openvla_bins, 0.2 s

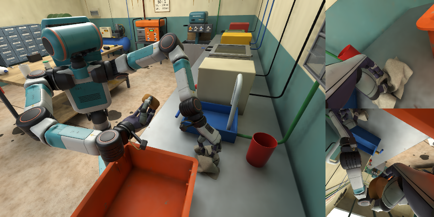R -40 -20 587, 45 -87 22, 13 31 94, 60, tips 14 11 122, 21 86 123, 3 87 123, -13 82 120, -28 82 106. L 200 192 676, 2 85 53, -85 -26 45, 26, tips 15 -27 122, 21 -68 123, 4 -67 123, -12 -67 120, -29 -69 108. Camera 596, -4 -83 -56

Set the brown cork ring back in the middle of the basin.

128 128 128 128 128 128 124 128 128 128 128 128 128 128 128 128 128 128 128 128 128 128 128 128 128 128 128 128 86 127 126 128 129 131 128 128 128 128 128 126 127 129 127 128
